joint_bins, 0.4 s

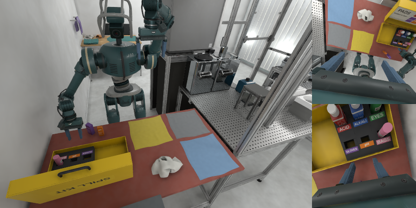R joints 11 38 -3 114 38 -105 21, 426 -351 140, 23 -3 -97, -8 -100 1, 52. L joints 152 10 -132 61 -27 105 -145, 445 111 606, 0 0 -100, 0 -100 0, 110. Torso joints 480. Base. Camera 1117 -89 843, -75 26 -60, 30 95 4

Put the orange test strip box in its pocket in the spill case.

119 142 96 164 131 130 188 121 128 128 128 128 128 128 128 255 128 128 128 128
